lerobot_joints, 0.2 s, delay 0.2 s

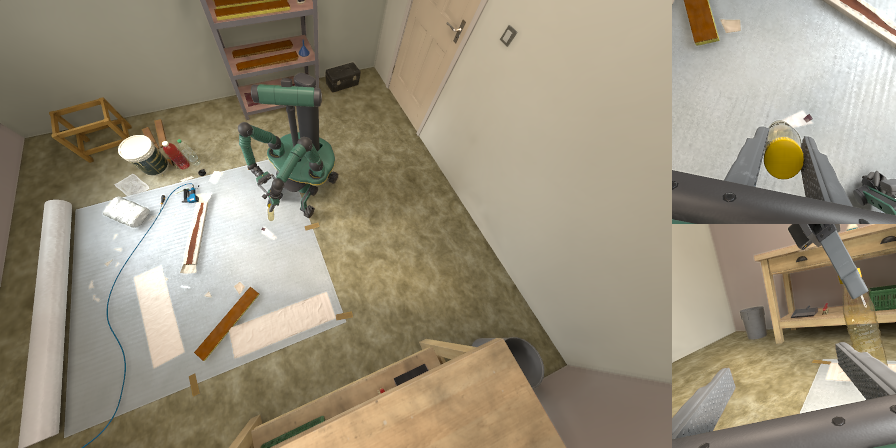R joints 18 29 10 144 95 80 3, 381 16 524, 27 96 -7, 96 -27 6, 110. L joints -12 11 -11 98 19 52 137, 543 116 579, 33 -24 -91, -57 -82 0, 35. Torso joints 89. Base. Camera 983 835 2059, -36 -16 -92, -51 86 5
{"right_j1.pos": 18.1, "right_j2.pos": 29.2, "right_j3.pos": 10.1, "right_j4.pos": 144.0, "right_j5.pos": 95.3, "right_j6.pos": 80.3, "right_j7.pos": 3.2, "right_grip.pos": 100, "left_j1.pos": -12.0, "left_j2.pos": 11.4, "left_j3.pos": -10.7, "left_j4.pos": 98.4, "left_j5.pos": 19.4, "left_j6.pos": 51.6, "left_j7.pos": 137.5, "left_grip.pos": 32, "t1.pos": 89.3, "forward.pos": 0.0, "left.pos": 0.0, "turn_left.pos": 0.0}

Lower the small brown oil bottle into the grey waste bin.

{"right_j1.pos": 18.1, "right_j2.pos": 29.0, "right_j3.pos": 10.1, "right_j4.pos": 144.2, "right_j5.pos": 95.3, "right_j6.pos": 80.4, "right_j7.pos": 3.0, "right_grip.pos": 100, "left_j1.pos": -12.1, "left_j2.pos": 11.1, "left_j3.pos": -10.7, "left_j4.pos": 98.6, "left_j5.pos": 19.4, "left_j6.pos": 51.5, "left_j7.pos": 137.5, "left_grip.pos": 29, "t1.pos": 89.2, "forward.pos": 27.2, "left.pos": 126.7, "turn_left.pos": 4.2}
